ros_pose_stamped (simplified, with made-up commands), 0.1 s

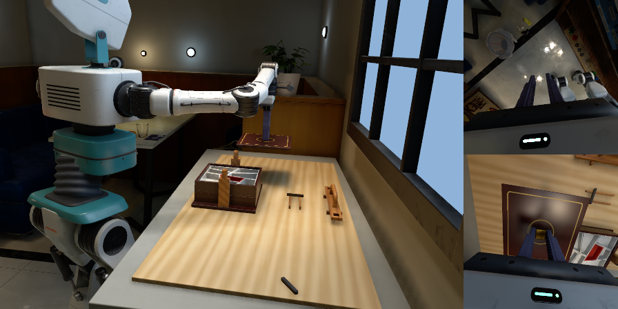R 522 -430 192, 1 0 -100, -92 -38 -1, 28. L 408 294 183, 1 0 -100, -5 -100 0, 28. Base. Camera -768 -1063 519, 82 50 -27, 53 -85 4
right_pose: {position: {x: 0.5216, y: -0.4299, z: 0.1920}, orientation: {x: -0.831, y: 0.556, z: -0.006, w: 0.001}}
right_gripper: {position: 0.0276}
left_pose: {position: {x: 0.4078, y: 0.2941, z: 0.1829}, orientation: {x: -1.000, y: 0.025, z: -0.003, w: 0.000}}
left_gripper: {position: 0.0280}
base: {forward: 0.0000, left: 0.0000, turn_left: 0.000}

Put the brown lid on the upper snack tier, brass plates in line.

right_pose: {position: {x: 0.4670, y: -0.4281, z: 0.1960}, orientation: {x: -0.831, y: 0.556, z: -0.003, w: 0.002}}
right_gripper: {position: 0.0001}
left_pose: {position: {x: 0.4075, y: 0.2940, z: 0.1831}, orientation: {x: -1.000, y: 0.025, z: -0.003, w: 0.001}}
